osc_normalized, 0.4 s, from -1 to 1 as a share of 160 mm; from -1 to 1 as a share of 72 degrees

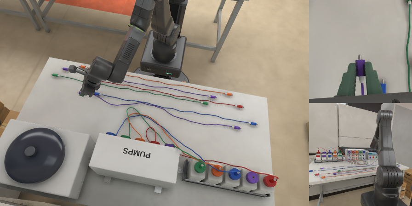R 527 -317 97, 9 -50 -86, -98 -18 0, 14. Base. Camera 967 61 972, -46 -4 -89, -20 98 6

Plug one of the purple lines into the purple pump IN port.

[0.165, 0.593, 0.257, -0.005, -0.003, 0.222, 1.00, 0.000, 0.000, 0.000]
